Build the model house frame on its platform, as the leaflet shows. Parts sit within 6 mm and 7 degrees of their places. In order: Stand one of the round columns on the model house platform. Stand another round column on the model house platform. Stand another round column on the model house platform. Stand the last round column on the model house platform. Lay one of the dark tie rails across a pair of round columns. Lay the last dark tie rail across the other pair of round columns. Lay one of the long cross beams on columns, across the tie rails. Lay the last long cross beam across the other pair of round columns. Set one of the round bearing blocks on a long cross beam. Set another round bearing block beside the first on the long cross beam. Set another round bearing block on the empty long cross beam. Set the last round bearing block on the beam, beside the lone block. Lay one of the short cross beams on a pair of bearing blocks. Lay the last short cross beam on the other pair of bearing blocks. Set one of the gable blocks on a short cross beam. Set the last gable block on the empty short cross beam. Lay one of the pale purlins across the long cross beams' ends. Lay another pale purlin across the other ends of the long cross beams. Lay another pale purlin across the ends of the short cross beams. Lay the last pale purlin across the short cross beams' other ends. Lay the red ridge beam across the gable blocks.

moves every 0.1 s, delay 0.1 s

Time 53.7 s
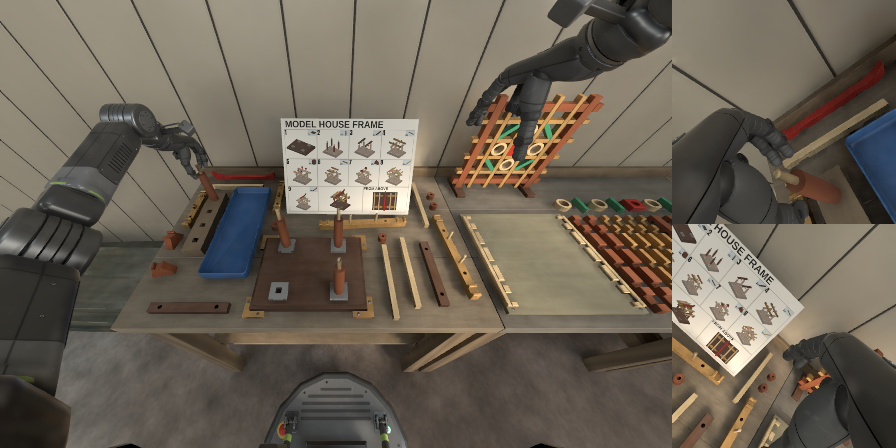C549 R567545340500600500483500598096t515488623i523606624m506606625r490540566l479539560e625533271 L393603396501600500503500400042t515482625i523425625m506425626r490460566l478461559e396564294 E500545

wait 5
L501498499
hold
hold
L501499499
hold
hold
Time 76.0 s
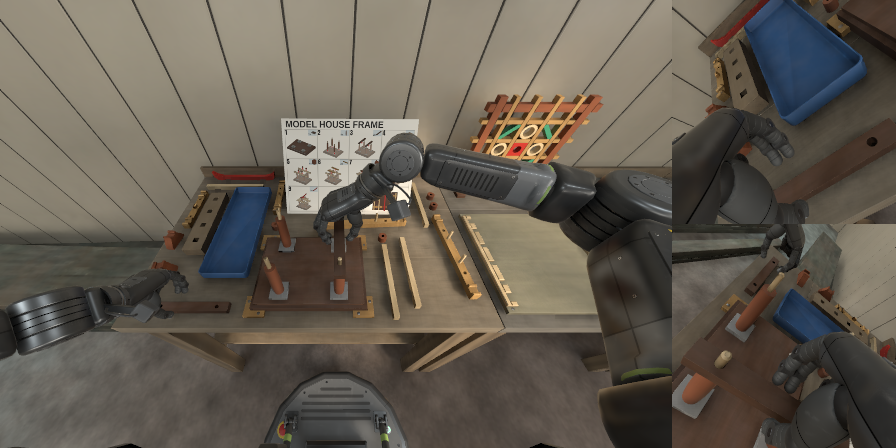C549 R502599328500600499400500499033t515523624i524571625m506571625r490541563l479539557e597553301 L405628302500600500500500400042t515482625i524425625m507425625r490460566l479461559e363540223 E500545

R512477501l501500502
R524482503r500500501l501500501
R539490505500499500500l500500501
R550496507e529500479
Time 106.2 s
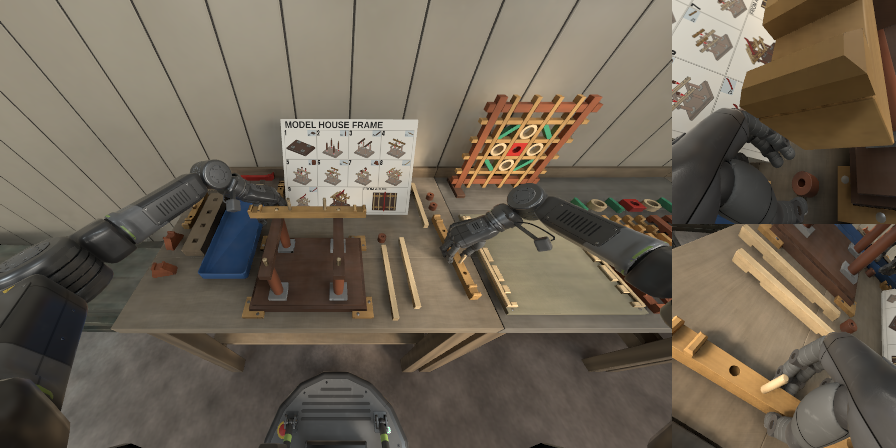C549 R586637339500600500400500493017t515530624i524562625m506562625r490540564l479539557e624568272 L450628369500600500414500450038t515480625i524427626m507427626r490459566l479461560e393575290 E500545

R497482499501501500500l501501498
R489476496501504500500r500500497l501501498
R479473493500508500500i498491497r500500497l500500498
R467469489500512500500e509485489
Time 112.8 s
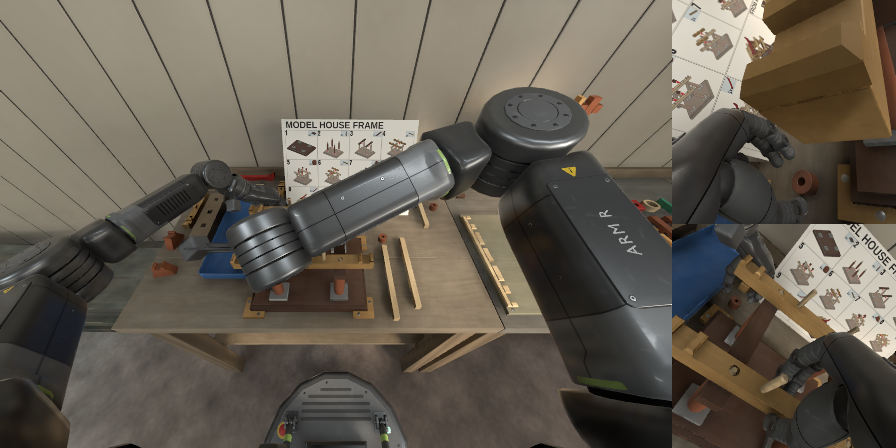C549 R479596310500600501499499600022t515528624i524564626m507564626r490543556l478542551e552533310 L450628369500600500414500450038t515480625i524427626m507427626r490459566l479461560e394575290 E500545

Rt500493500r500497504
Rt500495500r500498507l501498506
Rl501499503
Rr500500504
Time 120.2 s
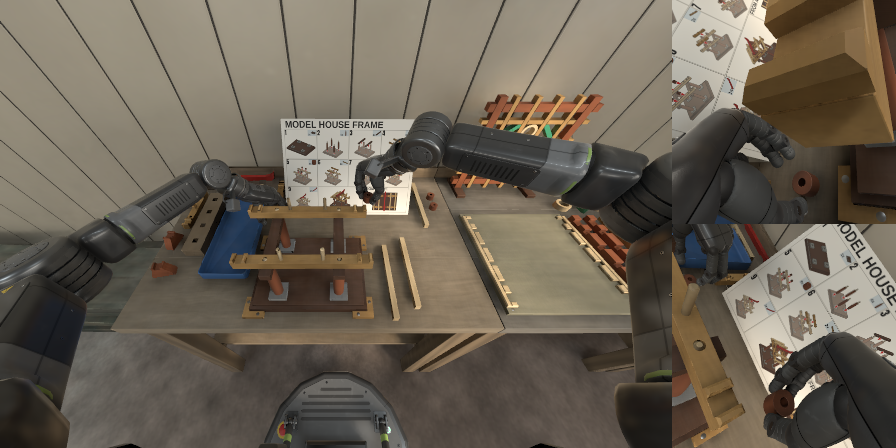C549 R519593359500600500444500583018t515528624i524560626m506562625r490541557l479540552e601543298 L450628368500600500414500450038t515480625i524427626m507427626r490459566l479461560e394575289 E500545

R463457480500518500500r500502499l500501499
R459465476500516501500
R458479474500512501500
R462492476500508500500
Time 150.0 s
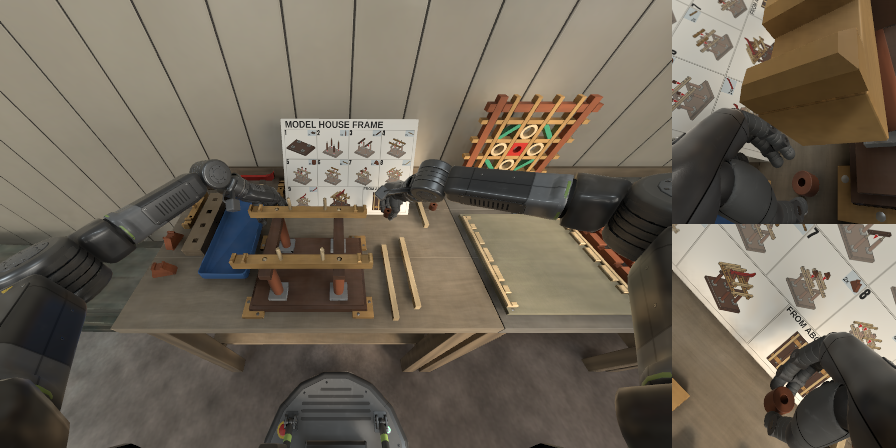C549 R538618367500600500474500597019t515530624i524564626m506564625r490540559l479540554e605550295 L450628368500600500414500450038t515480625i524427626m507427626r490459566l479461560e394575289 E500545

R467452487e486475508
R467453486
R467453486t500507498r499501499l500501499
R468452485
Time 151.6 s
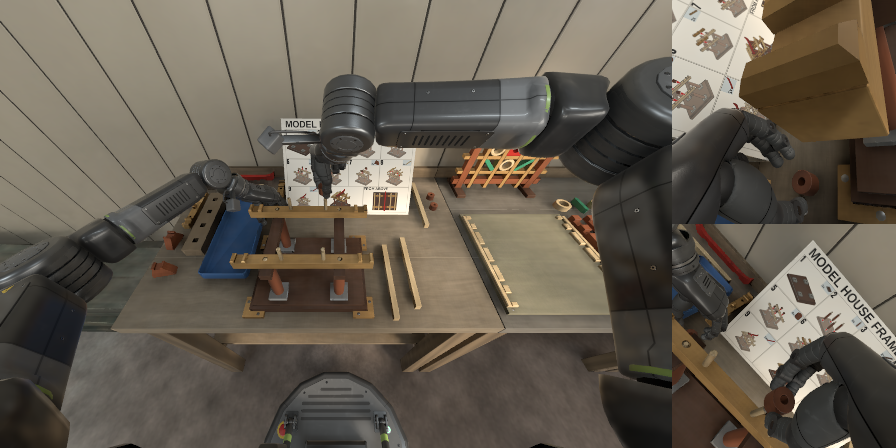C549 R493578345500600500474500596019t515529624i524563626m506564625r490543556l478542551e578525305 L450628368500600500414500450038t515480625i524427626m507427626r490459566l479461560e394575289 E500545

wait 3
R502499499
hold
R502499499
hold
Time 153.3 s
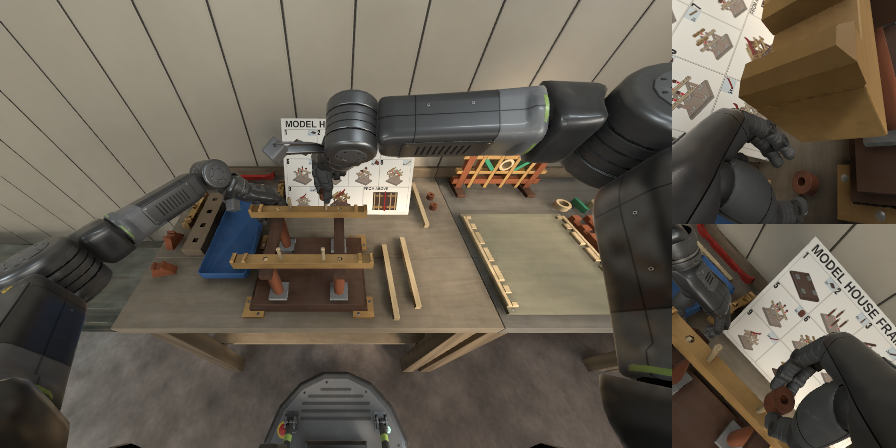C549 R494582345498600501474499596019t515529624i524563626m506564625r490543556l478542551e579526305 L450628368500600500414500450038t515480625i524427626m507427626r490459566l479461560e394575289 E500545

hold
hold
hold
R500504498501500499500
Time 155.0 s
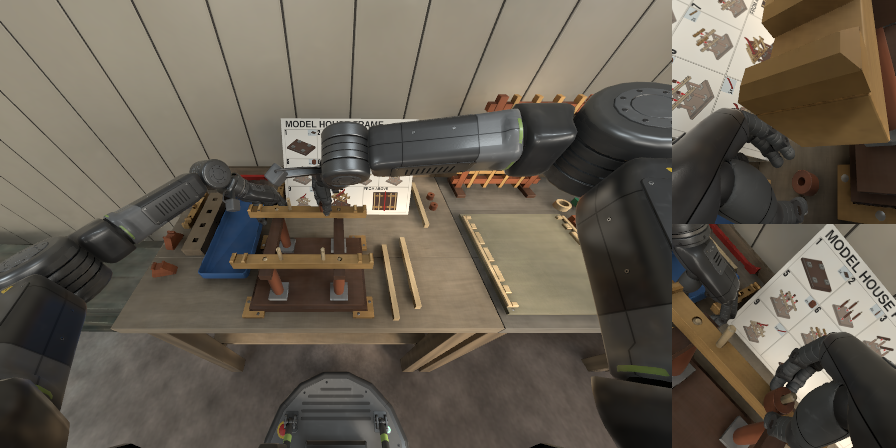C549 R493590344501600502474499596019t515529625i524563625m506564625r490543556l478542551e577531307 L450628368500600500414500450038t515480625i524427626m507427626r490459566l479461560e394575289 E500545

Rt500499500i500501500m500502500
Rt500498500i500502500m500502500
Rt500498500i500503500m500503500
Rt500494500i500506500m500505500r500499501l500499501
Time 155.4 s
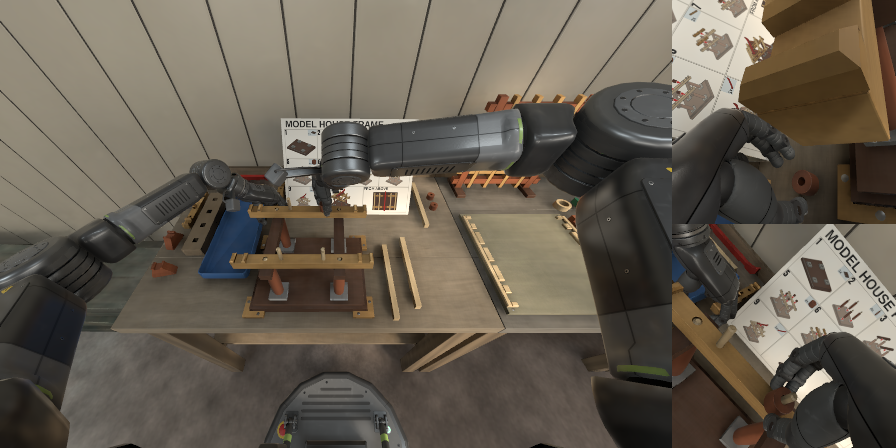C549 R493590344501600502474499596023t515527625i524565625m506566625r490543556l478542551e577531307 L450628368500600500414500450038t515480625i524427626m507427626r490459566l479461560e394575289 E500545

Rt500493500i500507500m500507500r500499502
Rr500498506l501498505
Rr500499504l501499504
Rr500499507l501499506
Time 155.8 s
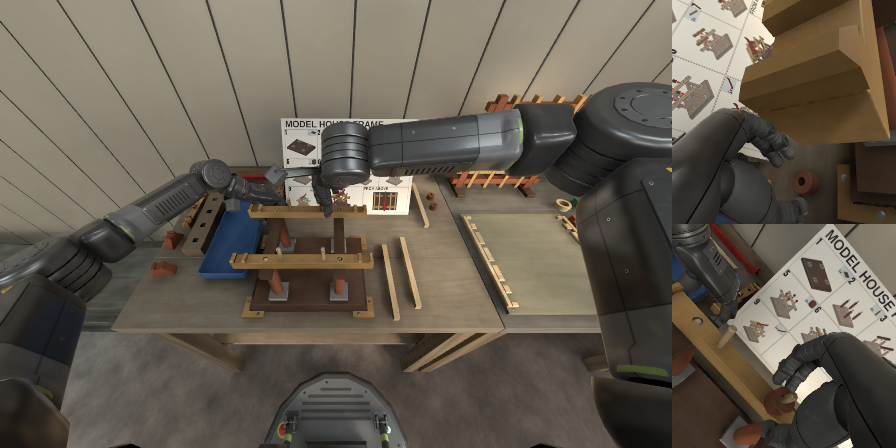C549 R493590344501600502474499596036t515521625i524572625m506572625r490542558l478541552e577531307 L450628368500600500414500450038t515480625i524427626m507427626r490459566l479461560e394575289 E500545

hold
R501497499r500499504l500499504
R501489499
R503480500500501500500e501487496
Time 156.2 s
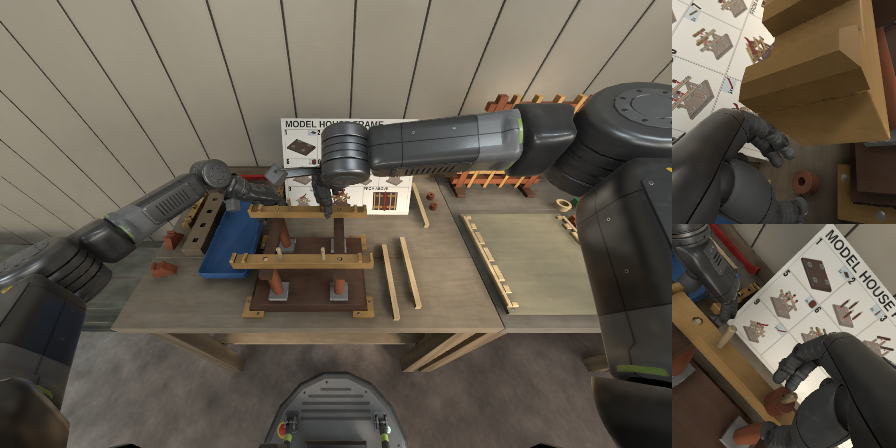C549 R493590344501600502474499596038t515520625i524573625m506573625r490540565l479539559e577531307 L450628368500600500414500450038t515480625i524427626m507427626r490459566l479461560e394575289 E500545

R511479504501503500500
R522485508500505500500
R535491515500508500500
R545495520500511500500
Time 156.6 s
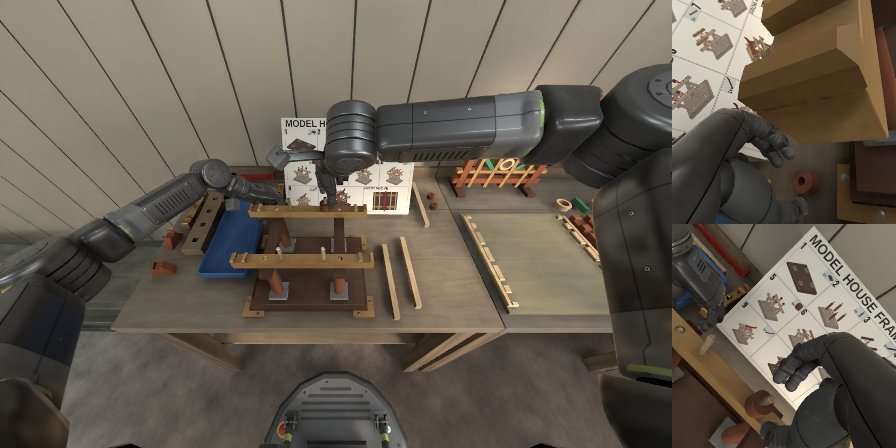C549 R497584346501600502477498597038t515520625i524573625m506573625r490540566l478539560e580526305 L450628368500600500414500450038t515480625i524427626m507427626r490459566l479461560e394575289 E500545

R551500523500513500500e528504490
R552506523500515501500e526506490
R550513523500516501500e521508492
R548520523500518500500e518511494
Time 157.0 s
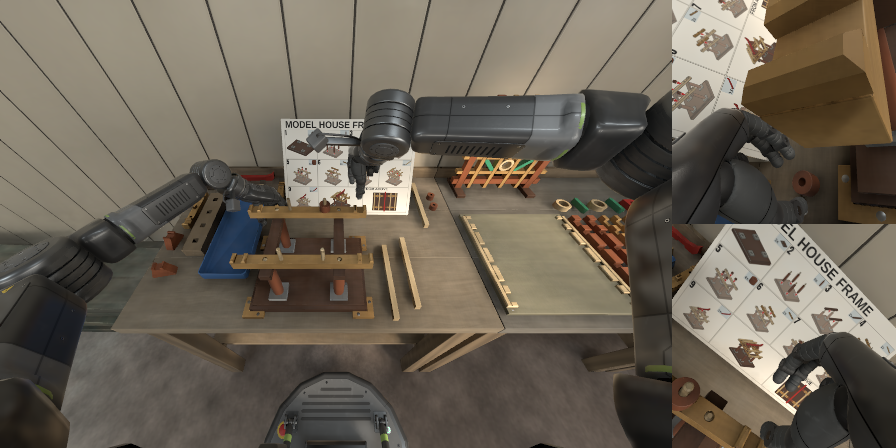C549 R515584355501600502493498600038t515520625i524573625m506573625r490540566l478539560e590528301 L450628369500600500414500450038t515480625i524427626m507427626r490459566l479461560e394575290 E500545

R545524522500518500500
R543528521500518500500
R544529521500519500500
R545525522500519500500
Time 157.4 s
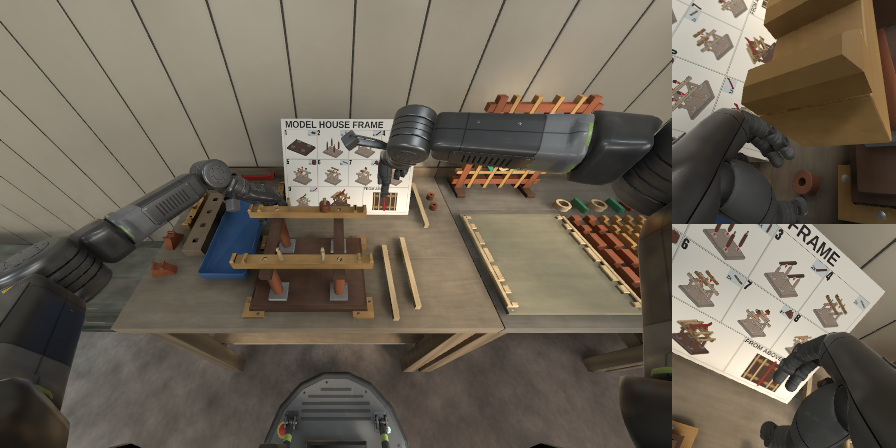C549 R533593364501600501518499598038t515520625i524573625m506573625r490540566l478539560e597534299 L450628368500600500414500450038t515480625i524427626m507427626r490459566l479461560e394575290 E500545

R546523522500519500500e504512500
R547523522500518500500e503510500
R547522523501518500500
R546522522501517500500
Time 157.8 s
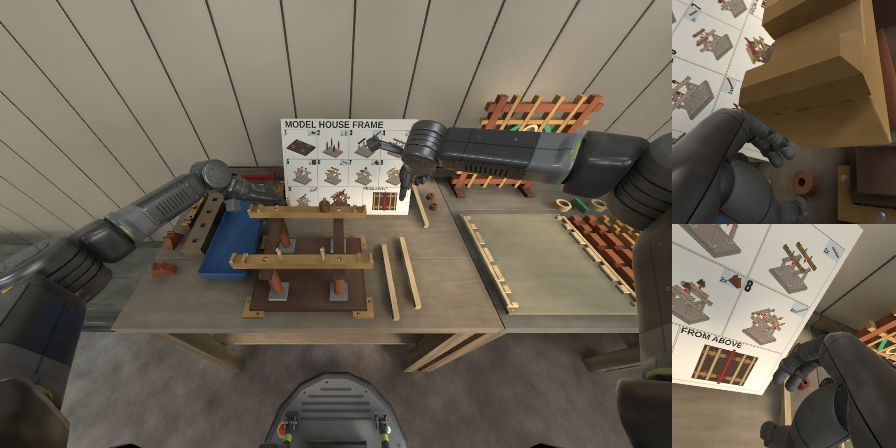C549 R551603373500600500542500591038t515520625i524573625m506573625r490540566l478539560e599539299 L450628368500600500414500450038t515480625i524427626m507427626r490459566l479461560e394575289 E500545

R546523522500516500500
R545523522500515500500
R545525522500514500500
R543525522501512500500e491517506
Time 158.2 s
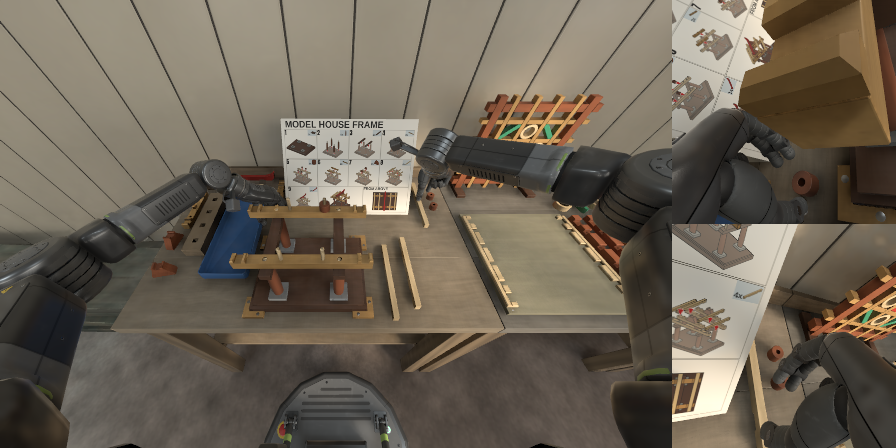C549 R569613382500600500561500579038t515520625i524573625m506573625r490540566l478539560e599545299 L450628368500600500414500450038t515480625i524427626m507427626r490459566l479461560e393575289 E500545

R539524519501509500500e490517507
R532522516e491515505
R520520509
R510516504
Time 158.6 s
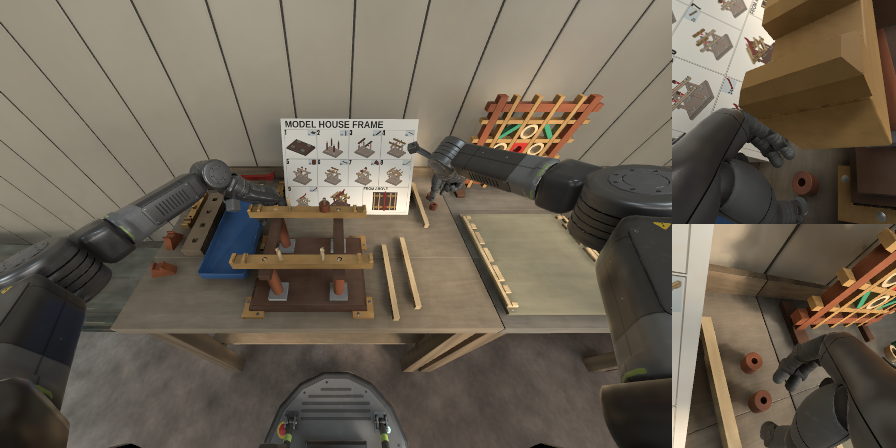C549 R584623390500600500571500571038t515520625i524573625m506573625r490540566l478539560e596552301 L450628368500600500414500450038t515480625i524427626m507427626r490459566l479461560e393575289 E500545

R502510501
hold
R500499499500501500500
hold
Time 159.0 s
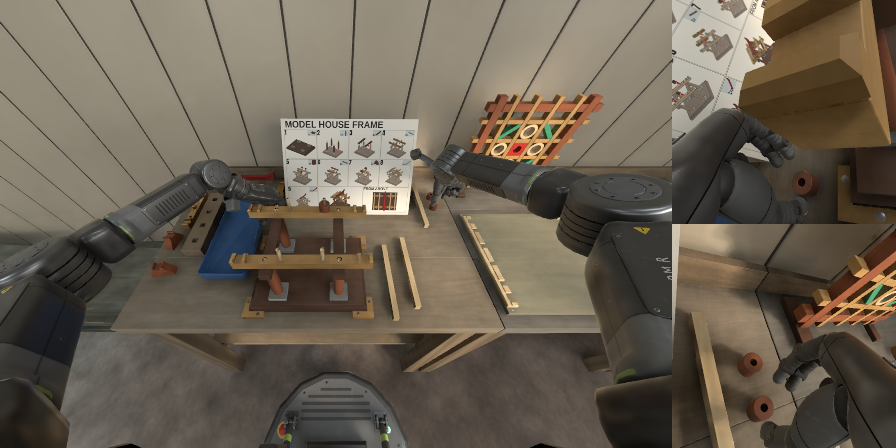C549 R587628391500600500570500571038t515520625i524573625m506573625r490540566l478539560e595555302 L450628368500600500414500450038t515480625i524427626m507427626r490459566l479461560e393575289 E500545

hold
L501502499500506500500
L501505499500510500500
L501510499500508500500
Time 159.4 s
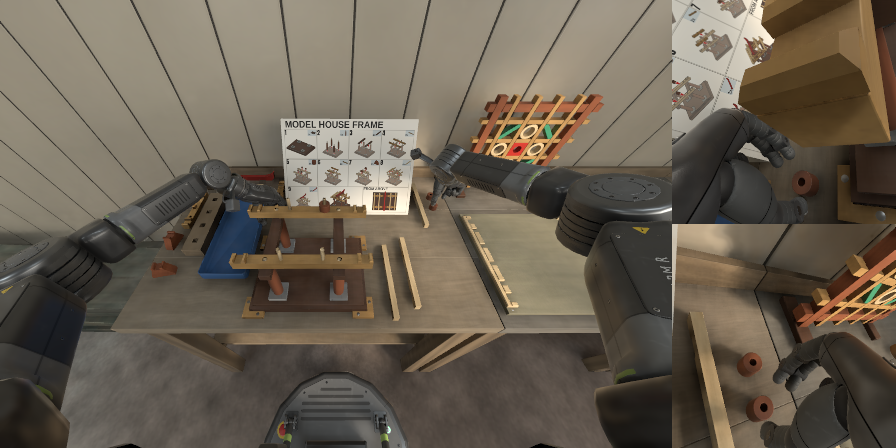C549 R587628391500600500571500570038t515520625i524573625m506573625r490540566l478539560e595555302 L450628368500600500413500452038t515480625i524427626m507427626r490459566l479461560e394575290 E500545

L500513499
L500515498
L500513499
L500510499e502502501
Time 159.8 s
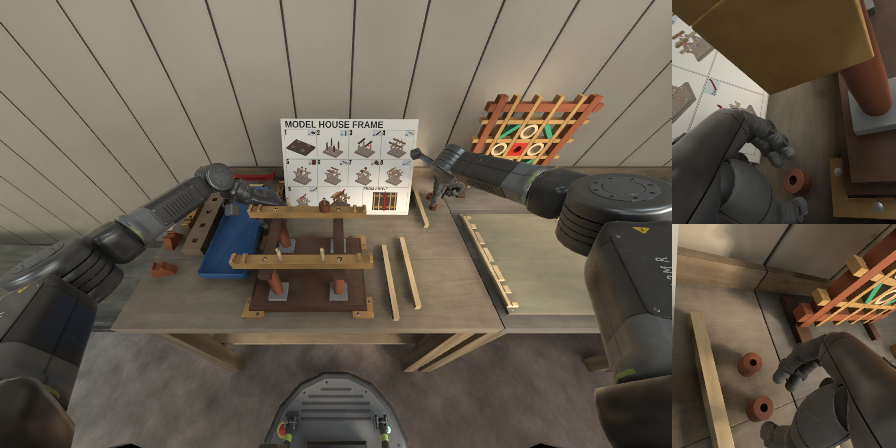C549 R587628391500600500571500570038t515520625i524573625m506573625r490540566l478539560e595555302 L450633368500600500409500458038t515480625i524427626m507427626r490459566l479461560e396578290 E500545

L500507499
R500499499
hold
hold
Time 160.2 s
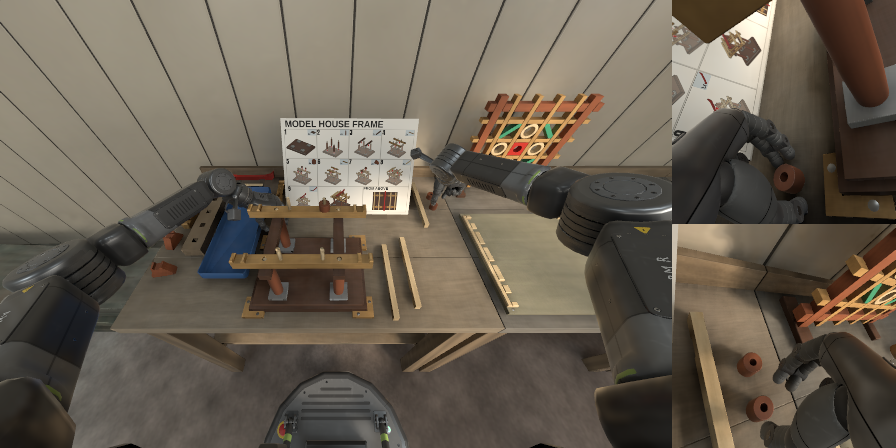C549 R587627391500600500571500570038t515520625i524573625m506573625r490540566l478539560e595555302 L450636368500600500409500458038t515480625i524427626m507427626r490459566l479461560e396578290 E500545

hold
Lm499499500
L500500499
L501500499
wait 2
Lt500493500i500506500m501505500
hold
Li500506500m500505500
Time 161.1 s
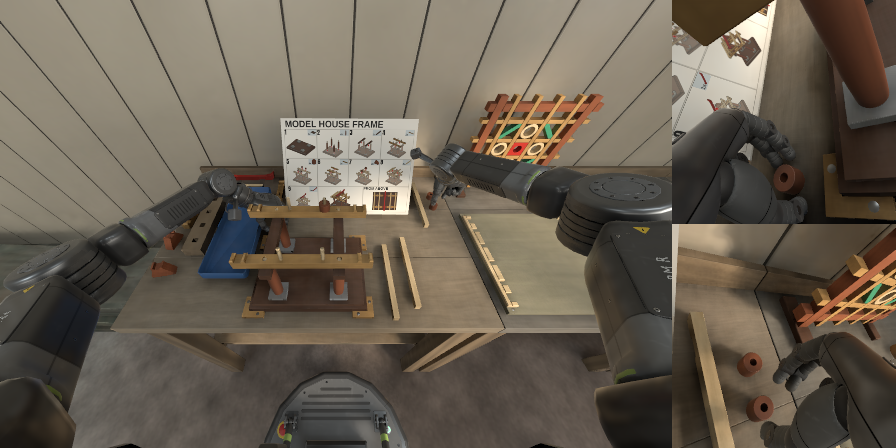C549 R587627391500600500571500570038t515520625i524573625m506573625r490540566l478539560e595555302 L450636368500600500409500458033t515478625i524430626m506429626r490459566l479461560e397578291 E500545

Lt500493500i500506500m500505500
Lt500493499i500506500m500505500
Lt500493499i500506500m500505500
Lt500493500i500506500m500506500
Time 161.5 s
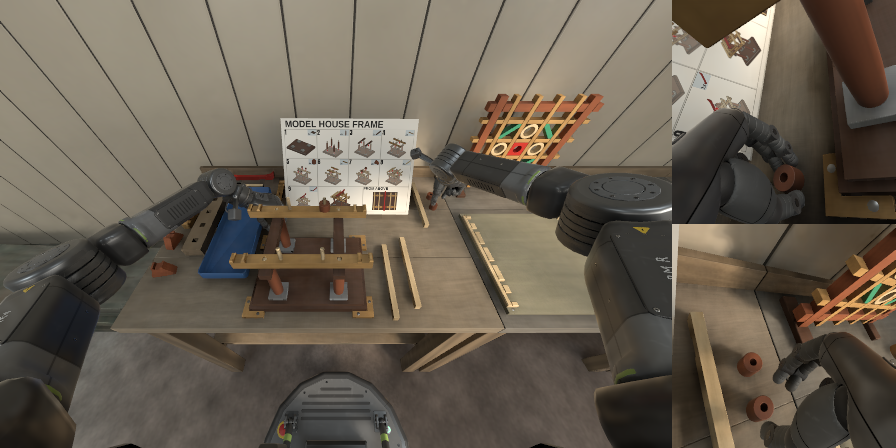C549 R587627391500600500571500570038t515520625i524573625m506573625r490540566l478539560e595555302 L450636368499600500409499458021t515472625i524437626m506435626r490459566l479461560e397578291 E500545

Lt501497499i499502499m500501499
Lt501492497i499503498m500503498r500500498l500500499
Lt501489496i499503498r500500497l501500497
L500495499m500504499
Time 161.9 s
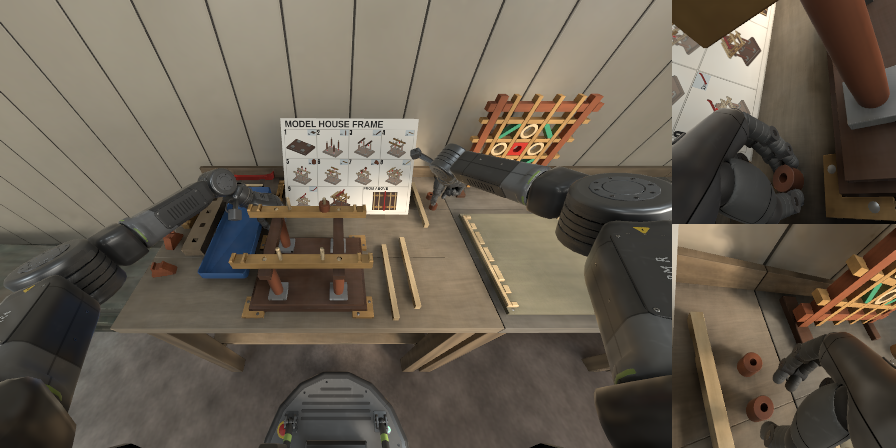C549 R587628391500600500571500570038t515520625i524573625m506573625r490540566l478539560e595555302 L450636368500600500409499458019t515471624i524439625m506436625r490459565l479461559e397578291 E500545

L500485499t501491498i499504499r500500497l501500497
L503471497501497499500t501493498r500500497
L506458494501491499500t501494499i499504499l500500498
L510450491500486500500r500500497l500499498
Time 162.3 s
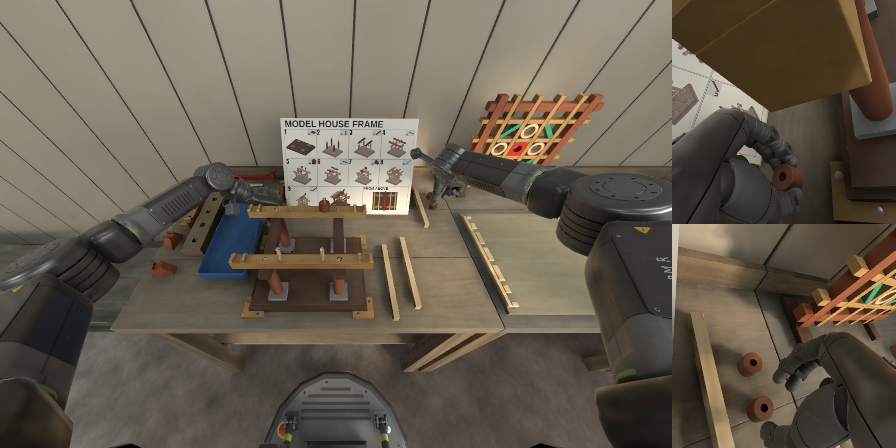C549 R587628391500600500571500570038t515520625i524573625m506573625r490540566l478539560e595555302 L451630367500600500410500455018t515470624i524438625m507436626r490460562l479461556e395576290 E500545

L512445490500482500500e486473497
L513445489500481500500t500492498r500499498l500499498
L513447488500480500500t500491498r500499498
L513449487499479500500r500499498l500499498
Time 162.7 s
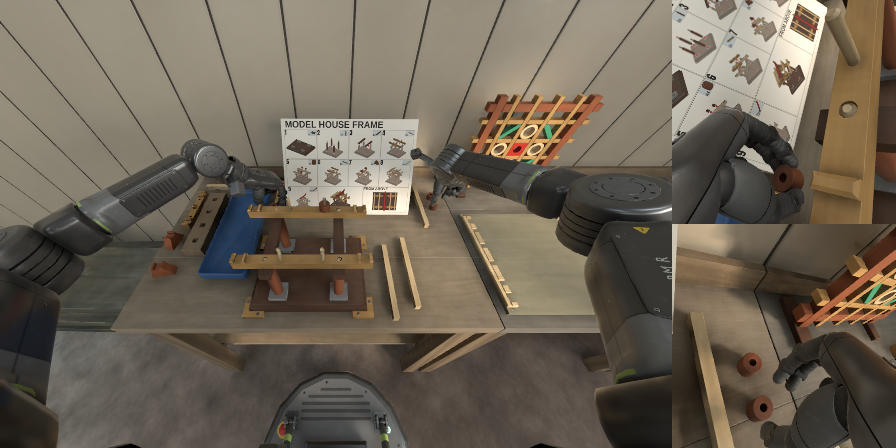C549 R587628391500600500571500570038t515520625i524573625m506573625r490540566l478539560e595555302 L456609364500600501423500436018t515471624i524439625m507437626r490459559l479460553e389567288 E500545

L513451487499479499500m499504498r500499498
L513451485500479499500i500504499r500499498
L513452484500479500500l500499499
L516452481500479500500e507474509
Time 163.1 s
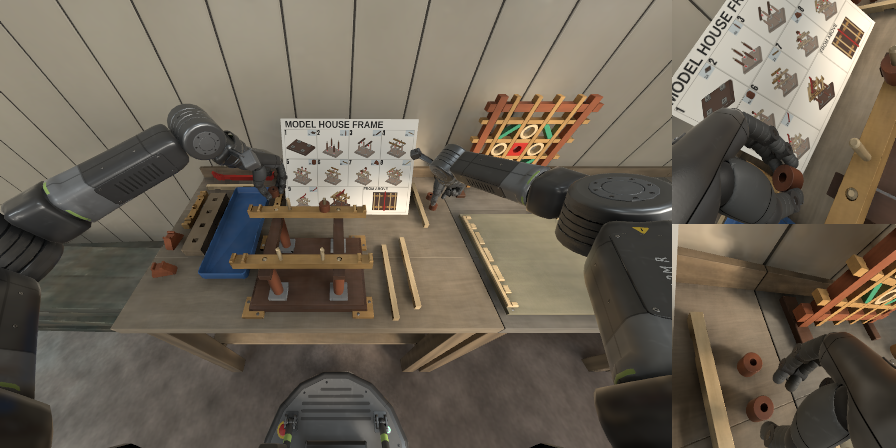C549 R587628391500600500571500570038t515520625i524573625m506573625r490540566l478539560e595555302 L461591359500600501444501417018t515471624i524439625m506436625r490458557l478459552e388559289 E500545

L519454478499480500500
L521465474499483500500
L522480471500486500500
L518497475500490500500
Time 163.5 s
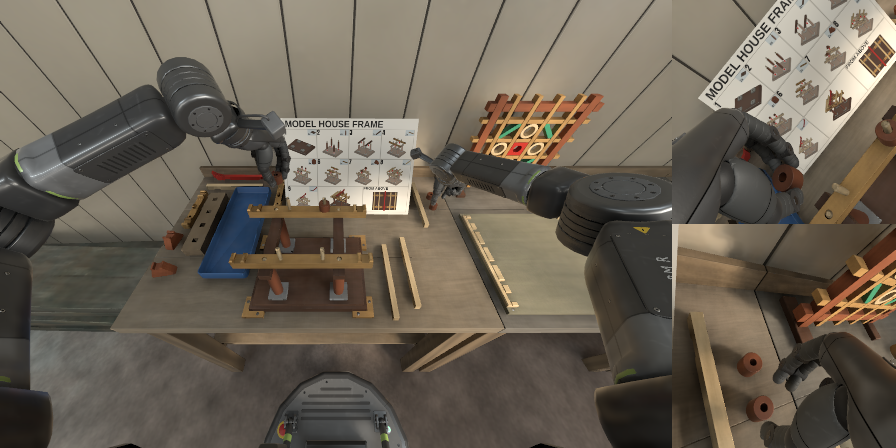C549 R587627391500600500571500570038t515520625i524573625m506573625r490540566l478539560e594555302 L468575350500600500467500406018t515470624i524439625m506436625r490458556l478458551e391549292 E500545

L511510484
L505513493499498499500
Lt500494499i499503500m501503499r500499500
Lr500500501l501501501
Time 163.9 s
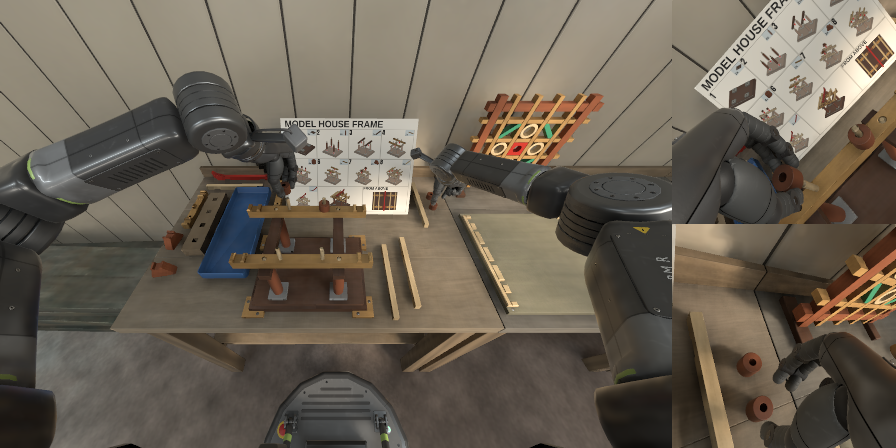C549 R587627391500600500571500570038t515520625i524573625m506573625r490540566l478539560e594555302 L472578345501600500474500404018t515471624i524439625m506436625r490458556l478458551e393549294 E500545

Li499503499
Ll501501502
L500500499
L500504499500499499500
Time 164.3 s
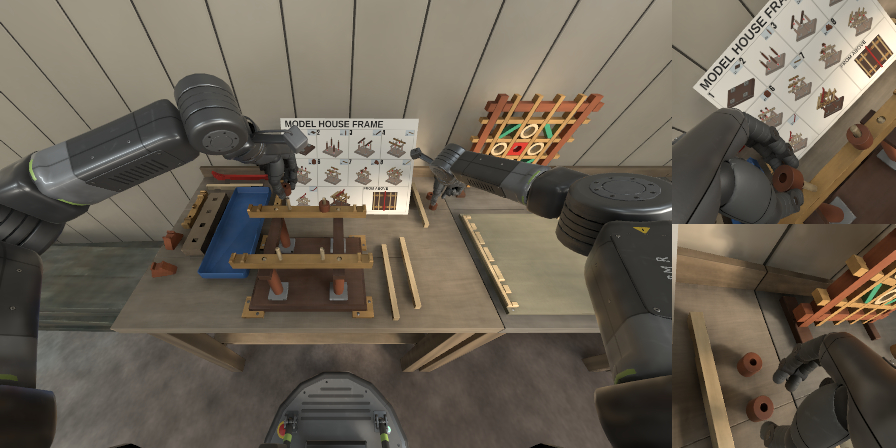C549 R587627391500600500571500570038t515520625i524573625m506573625r490540566l478539560e594555302 L472578345501600500474500404018t514471625i524439625m507436625r490458558l479459552e393550294 E500545

L500509499500499497500
L499510499500499497500
L499508499
L499506499
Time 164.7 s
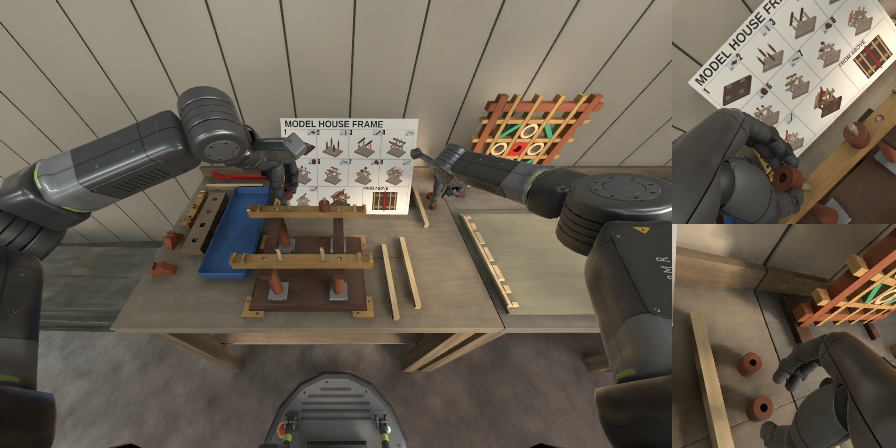C549 R587627391500600500571500570038t515520625i524573625m506573625r490540566l478539560e595555302 L472581345504600500475501403018t514471625i524439625m507436625r490458558l479459553e392552293 E500545

L500505499
hold
hold
hold
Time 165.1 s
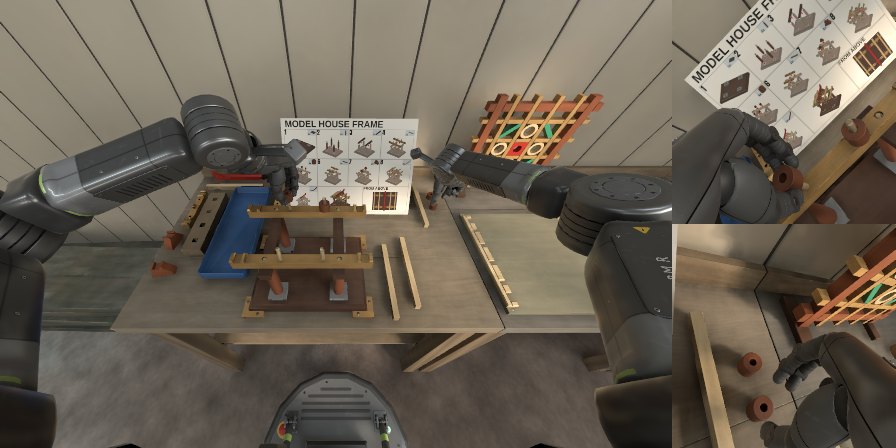C549 R587627391500600500571500570038t515520625i524573625m506573625r490540566l478539560e595555302 L472583345504600500475501403018t514471625i524439625m507436625r490458558l479459553e392553293 E500545

L500504499500500501500
L501508499500500502500
L501511498
L500510499500500501500
L500510499
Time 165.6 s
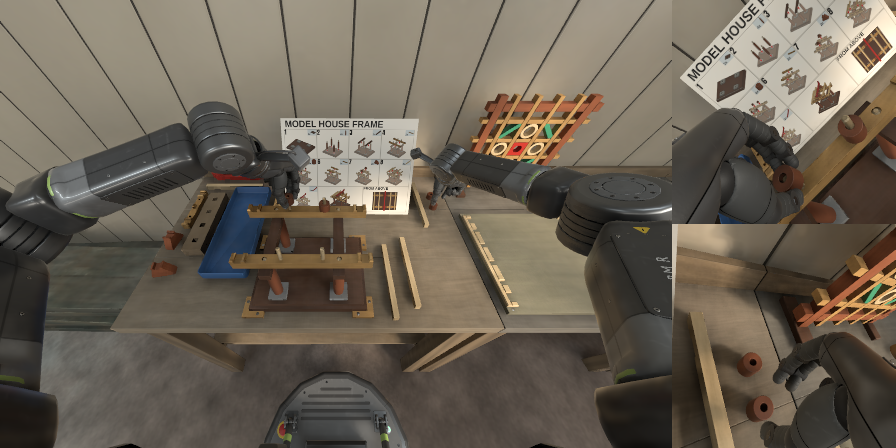C549 R587627391500600500571500570038t515520625i524573625m506573625r490540566l478539560e595555302 L473586345502600500475500403018t514471625i524439625m507436625r490458558l479459553e392554293 E500545

L500509499
L500507499
L500505499
hold
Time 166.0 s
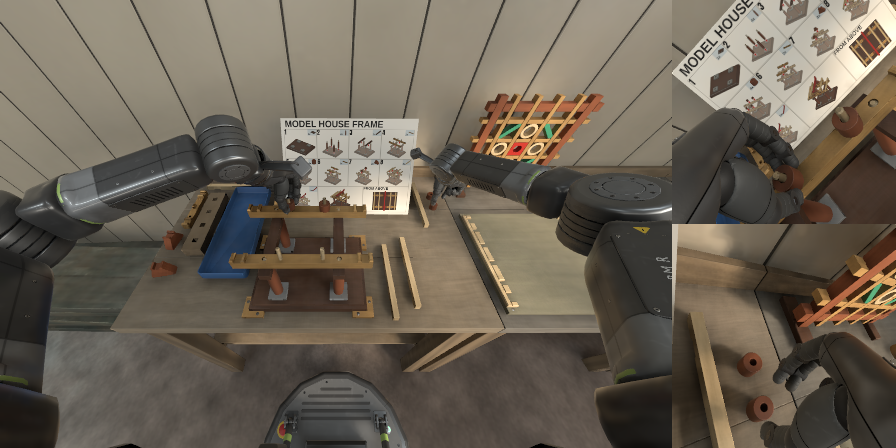C549 R587627391500600500571500570038t515520625i524573625m506573625r490540566l478539560e595555302 L473590345502600500475500403018t514471625i524439625m507436625r490458558l479459553e392556293 E500545

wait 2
Lt500497499i500501499m500502499
Lt500501500i500501500m500501500
Li500499500m500499500
Lt500501500i500498500m500498500
Lt500502500i500497500m500497500
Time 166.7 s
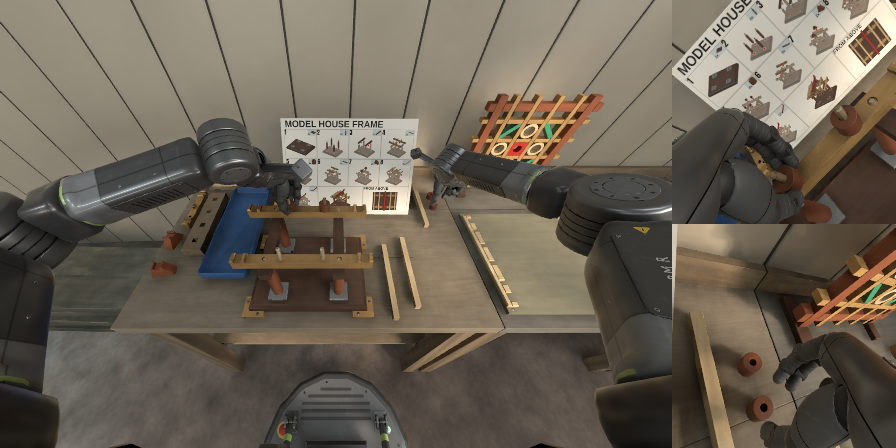C549 R587627391500600500571500570038t515520625i524573625m506573625r490540566l478539560e595555302 L473591345502600500475500403020t514473625i524439625m507436625r490458558l479459553e392557293 E500545

Lt500503500i500497500m500497500
Lt500507500i500490500m500492500r500501502l500501502
L499499499t501506500r500503503l500500503
Lr500501506l500501503
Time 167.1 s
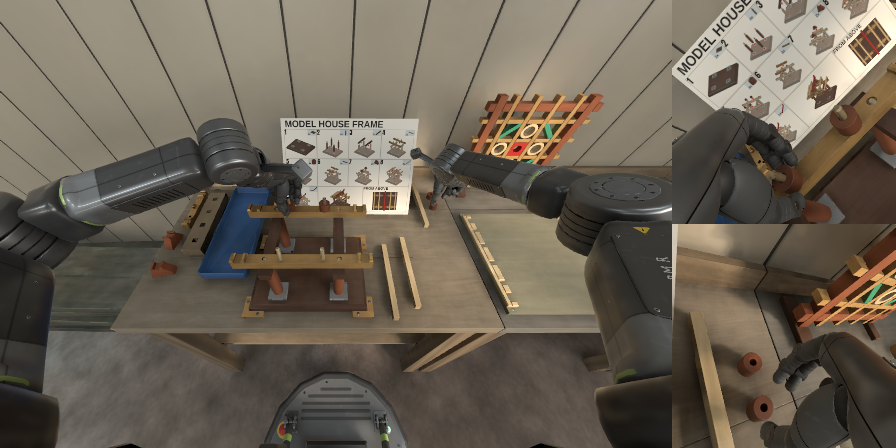C549 R587627391500600500571500570038t515520625i524573625m506573625r490540566l478539560e595555302 L473591345502600500475500403029t514476625i524434625m507431625r490458558l479460553e392557293 E500545

Ll500500503
hold
Lr500500502l500500502
L500492499r500500502e501493501
